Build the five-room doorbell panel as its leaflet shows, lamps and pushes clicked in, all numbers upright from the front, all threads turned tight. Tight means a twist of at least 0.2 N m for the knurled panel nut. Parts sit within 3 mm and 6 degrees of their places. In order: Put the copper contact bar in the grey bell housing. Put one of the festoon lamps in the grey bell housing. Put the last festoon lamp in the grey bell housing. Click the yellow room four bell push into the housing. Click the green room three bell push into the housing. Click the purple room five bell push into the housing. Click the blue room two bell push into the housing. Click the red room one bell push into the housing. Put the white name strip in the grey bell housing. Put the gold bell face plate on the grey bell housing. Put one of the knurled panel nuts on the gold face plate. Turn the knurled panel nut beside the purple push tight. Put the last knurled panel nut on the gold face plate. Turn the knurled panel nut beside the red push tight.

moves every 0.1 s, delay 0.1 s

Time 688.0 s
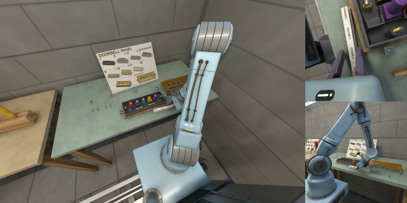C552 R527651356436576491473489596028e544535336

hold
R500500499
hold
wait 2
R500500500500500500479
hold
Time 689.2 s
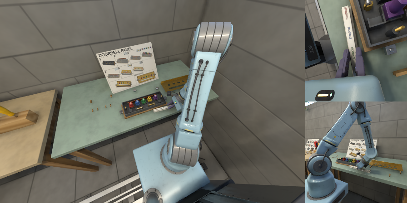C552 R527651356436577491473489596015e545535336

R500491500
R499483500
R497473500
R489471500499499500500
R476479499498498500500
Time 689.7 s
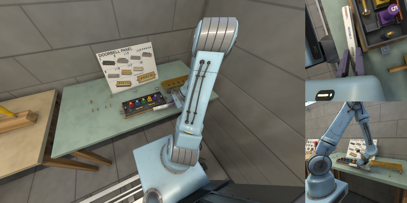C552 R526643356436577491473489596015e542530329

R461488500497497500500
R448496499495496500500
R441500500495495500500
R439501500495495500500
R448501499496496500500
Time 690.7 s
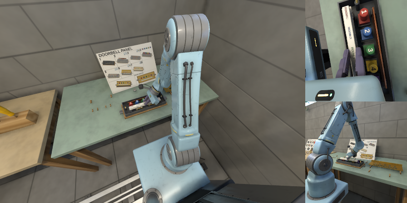C552 R486639355440576475462501593015e522530328

hold
hold
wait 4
R500501501
R501502501500500499500
R501503500499500498500
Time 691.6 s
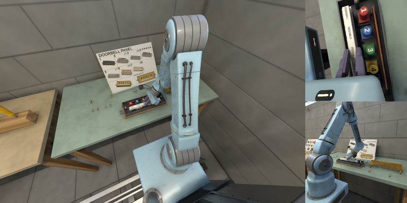C552 R486640355440576475462501593015e522530329

R501503500
R501503500
R501503500500500499500
R500502500
R499501501
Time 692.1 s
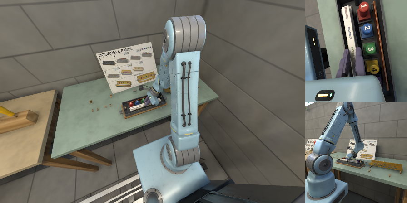C552 R486642355441577474462502593015e521531330

R500501500
R500502499
R500502498
R499502499
R498502500500499499500
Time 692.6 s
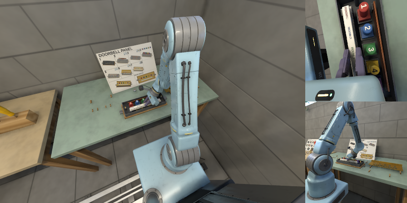C552 R486642355441576474463502593015e521531330

hold
R499502500500500499500
R499503500500500500500
hold
R500503499
R500501501
hold
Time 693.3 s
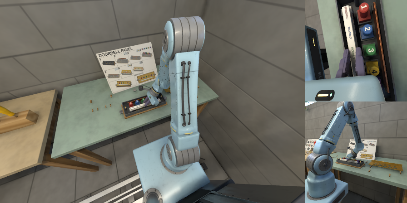C552 R486643355440576474462502592015e521531331

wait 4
R499502500
R499501500
R499500500
R500498500
R500497500
hold
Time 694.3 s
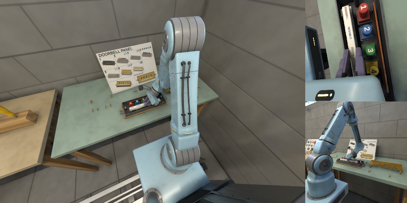C552 R486642355441576473462502592015e521531330

hold
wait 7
R501499500501500500500
R502499499
R503500499501500499500
hold
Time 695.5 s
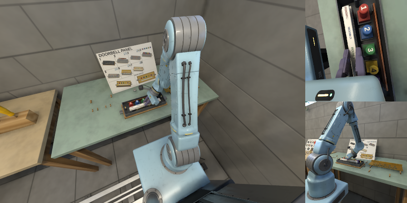C552 R486642355441576474462502592015e522531330

R501501500
R500502500
R500502501
hold
R500500499
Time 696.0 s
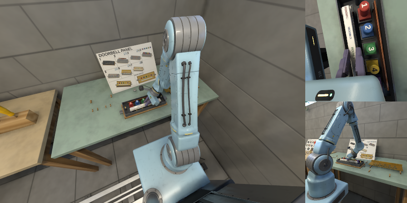C552 R487642355441577475462501592015e522531330

R499501498
R497501498
R496501499
R498501500500500501500
hold
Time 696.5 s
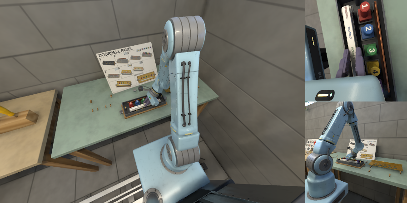C552 R486643355441577475462501592015e521531330

R498501500
hold
R499501499
R499502499499500501500
R500502500
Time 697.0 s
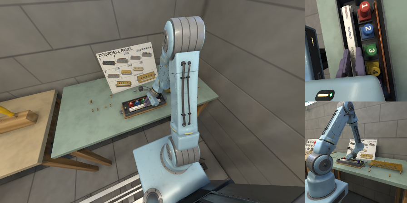C552 R486643355440576474462501592015e521532331

hold
hold
R500500500
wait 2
R500500500500500501510
R500500500500500501507
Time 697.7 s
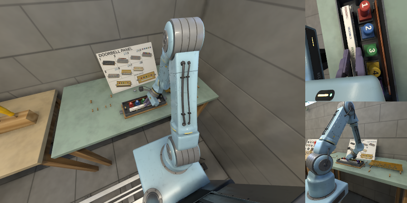C552 R486644355440576474462502592015e521532331

hold
hold
hold
R500500501
R500496501
R500489501
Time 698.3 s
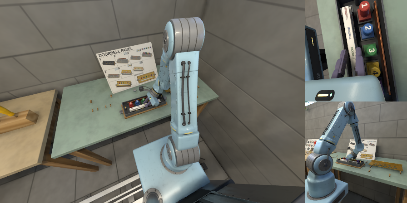C552 R486644355440575474462501592022e522532332

R500484500
R500483500
R500485500
R500489499500500499500
R500494500
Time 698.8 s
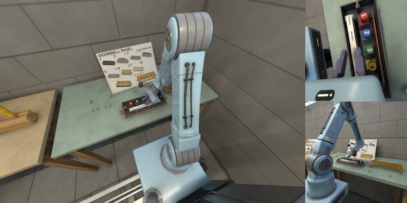C552 R486635355440576474462501592022e523528324

R499497500
hold
R500500500
hold
B500503500
B500512500
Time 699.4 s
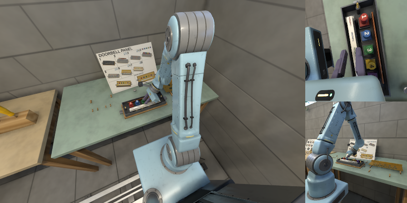C552 R486634355440576474462501592022e523527324

B500525500
B500538500
B500548500
B500554500
B500558500
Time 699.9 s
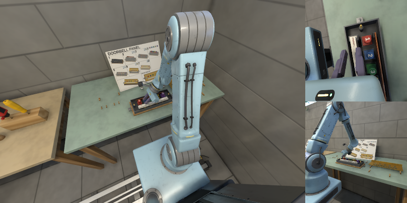C552 R486634355440576474462501592022e525527325

B500559500
B500557500
B500552500
B500543500
B500532500
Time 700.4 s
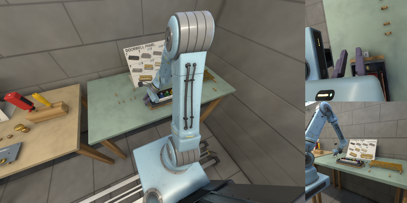C552 R486634355440576474462501592022e525527325

B500520500
B500508500
hold
hold
hold
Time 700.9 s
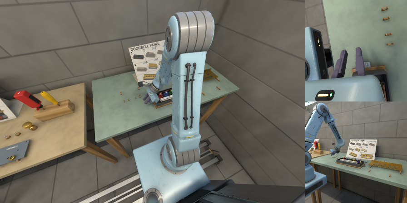C552 R486634355440576474462501592022e522527323

hold
hold
R505500504500504500500
R511500509500508500500
R520499518500515501500
R528499526500522501500
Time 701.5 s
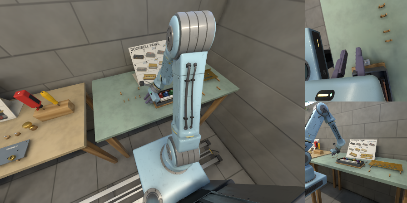C552 R488634357439576478467502594022e524527324

R536499531500528501500
R539499534500530501500
R541499536500532501500
R541500535500531500500
R543499536500532500500
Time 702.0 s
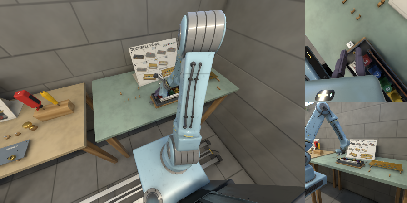C552 R507634374434575511518502598022e531527325

R543499536501532501500
R543499536501532501500
R543499535501532500500
R544499535501532500500
R544499534501531501500
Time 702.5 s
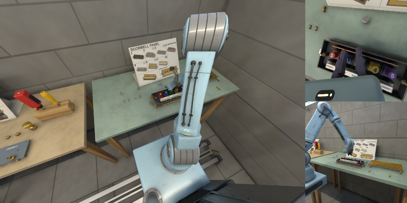C552 R531634394452574547571502570022e534529328

R545499535501532501500
R544499534501532500500
R543499533501531500500
R543498532501531500500
R544498533501532500500
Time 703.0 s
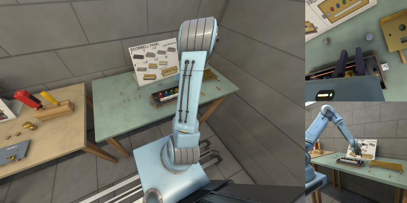C552 R556633413486573567598502518022e533533335

R544499533501532499500
R543499531501531499500
R542499530501531500500
R541499529501530499500
R538498527501527499500e535515514
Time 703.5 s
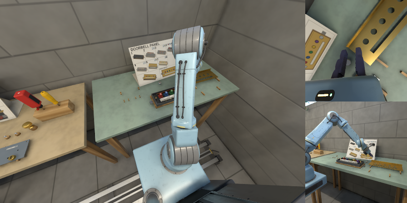C552 R580633430527572563591502458022e533542346

R538497527501527499500e532521517
R539498527500528499500e522530524
R537500527500528500500e517536527
R533500524501525500500e515538527
R527499520501521499500e515537523
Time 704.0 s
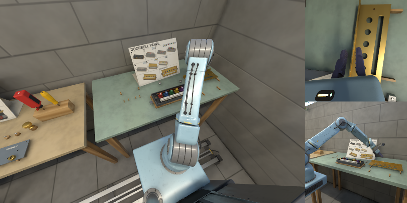C552 R602632445557572541557501418022e548556357

R518500514500515499500e513530516
R511500508500509499500e508520509
hold
hold
R499499500
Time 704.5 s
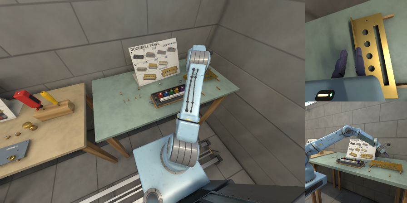C552 R611632451566571525535501406022e554569364

hold
hold
R499504500
R497509501
R495515501499500500500e504506503
R494519501
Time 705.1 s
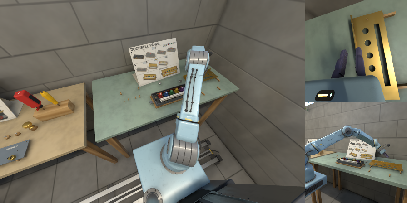C552 R610635451566571526535501406022e554570365

R495519500
R494517500
R495518498
R496520498
R497516499
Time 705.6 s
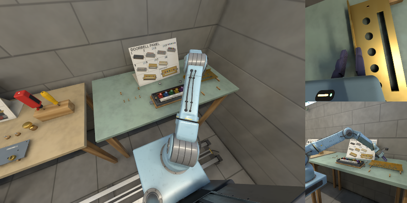C552 R607646451566571525535500406022e553573367

R497511499
R497507500
R498503502
hold
R500500501
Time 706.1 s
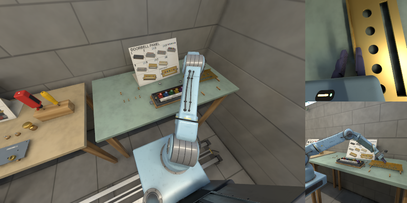C552 R606650451566571525535500406022e552576369

hold
hold
hold
R500501500500500500478
hold
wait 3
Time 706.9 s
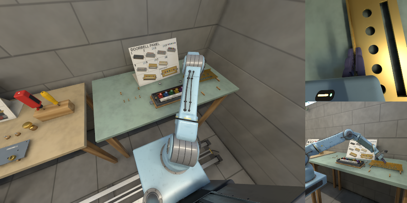C552 R606650451566571525535500406005e552576369

hold
R500497500
R500492500
R500481499
R499471499
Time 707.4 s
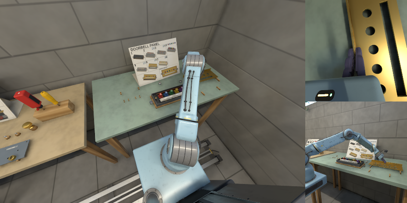C552 R606649451566571525535501406004e552575368

R493468495
R484473488
R472481479
R462492471
R455498465499500500500
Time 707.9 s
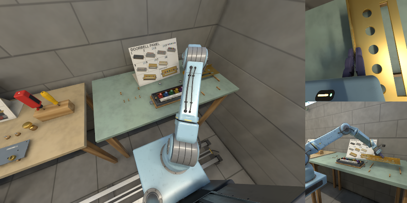C552 R599635446566571526535501406004e547562362

R452499462
R451499462499500500500
R450500462
R451500462
R452501462499500500500
